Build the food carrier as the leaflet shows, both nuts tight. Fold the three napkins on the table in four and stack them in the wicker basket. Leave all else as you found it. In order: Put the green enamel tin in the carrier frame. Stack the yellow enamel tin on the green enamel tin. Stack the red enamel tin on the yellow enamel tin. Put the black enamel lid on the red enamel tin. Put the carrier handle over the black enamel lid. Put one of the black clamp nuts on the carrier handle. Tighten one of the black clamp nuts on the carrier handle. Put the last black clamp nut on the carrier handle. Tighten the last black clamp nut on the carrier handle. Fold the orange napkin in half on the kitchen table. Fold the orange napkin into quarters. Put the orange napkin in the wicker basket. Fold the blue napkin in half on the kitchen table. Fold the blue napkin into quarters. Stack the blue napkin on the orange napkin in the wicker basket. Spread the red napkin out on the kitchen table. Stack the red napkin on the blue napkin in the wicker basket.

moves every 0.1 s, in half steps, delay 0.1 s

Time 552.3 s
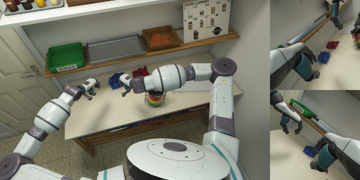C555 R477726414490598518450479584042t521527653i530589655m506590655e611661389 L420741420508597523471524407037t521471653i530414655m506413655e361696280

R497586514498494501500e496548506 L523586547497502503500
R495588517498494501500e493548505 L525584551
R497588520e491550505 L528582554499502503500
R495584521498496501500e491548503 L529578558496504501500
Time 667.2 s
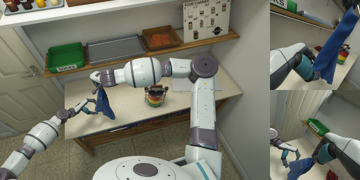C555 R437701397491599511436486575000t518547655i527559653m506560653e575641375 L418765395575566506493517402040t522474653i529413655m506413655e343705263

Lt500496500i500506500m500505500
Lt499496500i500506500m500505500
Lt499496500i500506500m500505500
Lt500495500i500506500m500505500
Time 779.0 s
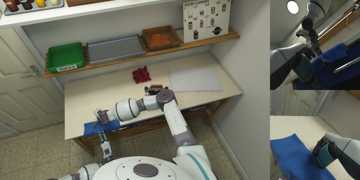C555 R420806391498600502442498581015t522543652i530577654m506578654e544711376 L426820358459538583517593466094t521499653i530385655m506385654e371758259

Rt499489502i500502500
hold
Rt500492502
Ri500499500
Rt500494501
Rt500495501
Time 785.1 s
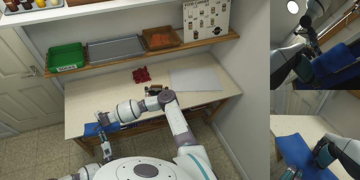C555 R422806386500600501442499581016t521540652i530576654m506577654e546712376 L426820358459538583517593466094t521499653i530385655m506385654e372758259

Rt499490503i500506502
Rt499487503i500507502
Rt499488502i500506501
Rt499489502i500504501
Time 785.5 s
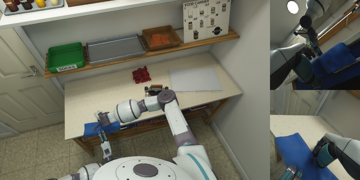C555 R422806386499600501442499581014t522543652i530577654m506578654e546712376 L426820358459538583517593466094t521499653i530385655m506385654e372758259

Rt499490502
hold
Rt499492501
hold
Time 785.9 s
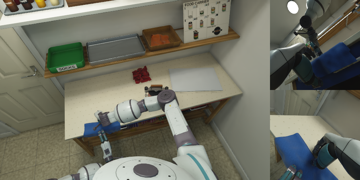C555 R422806386499600501442499581022t521537653i530581655m506578655e546712376 L426820358459538583517593466094t521499653i530385655m506385654e372758259

Ri499500500
hold
Ri500499500
Rt500495501i500499500
hold
Rt500496501i500498500
hold
Rt500497501
R502506499i500498499
R502498499 L501500497
R503488497t500496501i500500499m500502500 L500502494
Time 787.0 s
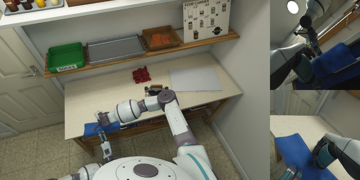C555 R422806386499600501442499581023t521536654i530579655m506578655e546712376 L426820358459538583517593466094t521499653i530385655m506385654e372758259

R508484482t500493500i500505500m500505500e508488504 L500502489
R513486472i500509500m500509500e510488505 L502502487
R511494477t500493499i500511500m500510500 L502504487
Rt500493499i500511500m500510500 L500504489
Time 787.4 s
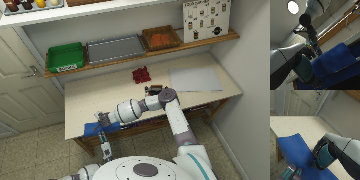C555 R424803383499600501442499581033t521529654i530582654m506583655e548710376 L426820356460538583517593466094t521499653i530385655m506385654e371758258

L501502496
R500502500
Ri500501500
R502504499
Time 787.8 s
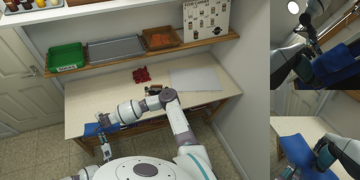C555 R424803382499600501442499581050t521523653i530593654m506593655e548710376 L427820355460538583517593466094t521499653i530385655m506385654e371759257

R500510500
R500516500
R500514500
R500510500
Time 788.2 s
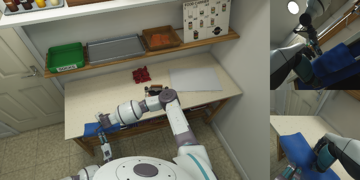C555 R424805382500600501442499581050t521523653i530593654m506593655e548711376 L427820355459538583517593466094t521499653i530385655m506385654e371759257

R500506500
R500504500t500502500i500499500m500498500
R499504503t501502500m500499500
R497504503t501507500i500496500m500498500
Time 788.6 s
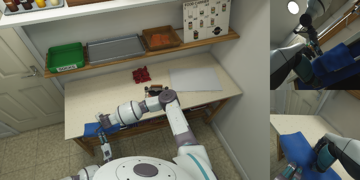C555 R424806382500600501442499581050t521523653i530593654m506593655e548712376 L427820355459538583516593466094t521499653i530385655m506385654e371759257

R498504505500500500500t501503500i500498500m500497500
R498504505t501500500i500496500m500496500
R496506506t501503500i500499500m500499500
R496506506t501514498i500493499m500497499
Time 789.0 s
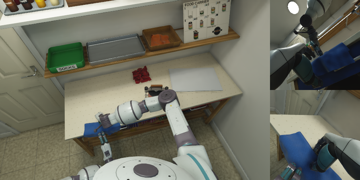C555 R424806383500600500442500581046t521523653i530590654m506589655e548712376 L427820355459538583516593466094t521499653i530385655m506385654e371759257

Rt502525495i500488497m500494498
R496506506t503529493i500485496m500492497
R496504506t502522494i500488497m500492498 L498500501
R496502506t501513497i500491499m500493499
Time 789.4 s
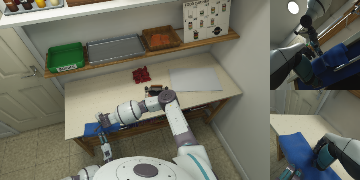C555 R423807384500600500442500581019t522541650i530578652m506584653e547712376 L427821355459538583517593466094t521499653i530385655m506385654e371759257

R497500503t500507499
R497500503t500505500i500495500m500495500
R498502505t500506499i500494499m500495500
Rt500504500i500495499
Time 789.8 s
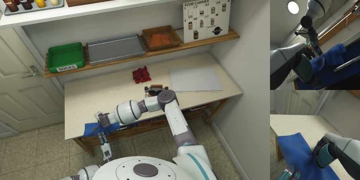C555 R423807385500600501442499581002t523552648i530571652m506577652e547712376 L427820355459538583517593466094t521499653i530385655m506385654e371759257

R499502503t499500501i500497500
Rt500502500i500496499m501496500
Rt501510497i500491497m501494499
Rt501512496i500490497m500494499
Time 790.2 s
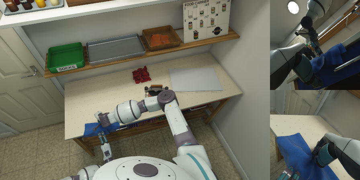C555 R422807385500600501442499581000t523552649i530570652m506574652e546712376 L427820355459538583517593466094t521499653i530385655m506385654e371759257

Rt501512495m500494498
Rt501512495i499489496m500495498
Rt501512495i499488496
Rm500496499
